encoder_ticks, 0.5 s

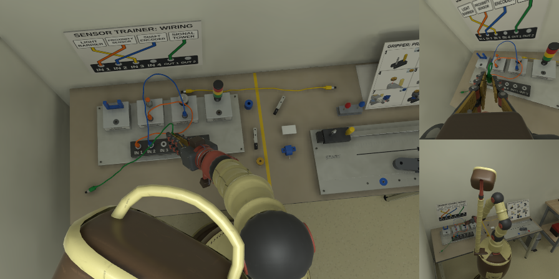R joints -34 -16 46 128 -48 -29 50, 351 339 322, 31 65 -70, 65 -68 -33, 14. Torso joints 384. Camera 78 146 1485, 25 8 -96, 30 -95 0
1657,1869,2567,3506,1502,1722,2620,14,384

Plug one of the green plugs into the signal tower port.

1800,1914,2794,3358,1715,1515,2364,0,385
